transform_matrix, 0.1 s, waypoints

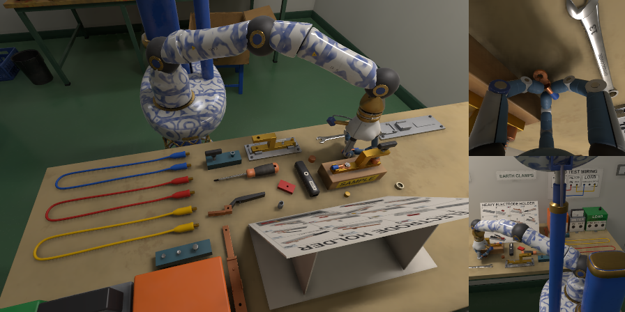R 442 556 15, 10 9 -99, -44 90 4, 11, tips 0 -14 132, 14 8 131, -10 4 131. Base. Camera 812 68 583, -61 14 -78, 22 98 1
matrix: -0.891 -0.443 0.097 0.442 -0.435 0.896 0.091 0.556 -0.127 0.039 -0.991 0.015; gripper: 0.011; thumb: 0.000 -0.014 0.132; index: 0.014 0.008 0.131; middle: -0.010 0.004 0.131
base: 0.000 0.000 0.000

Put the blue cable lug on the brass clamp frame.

matrix: -0.891 -0.443 0.097 0.442 -0.436 0.896 0.090 0.556 -0.127 0.038 -0.991 0.030; gripper: 0.000; thumb: 0.000 -0.010 0.130; index: 0.008 0.002 0.127; middle: -0.006 0.005 0.130
base: 0.000 0.000 0.001
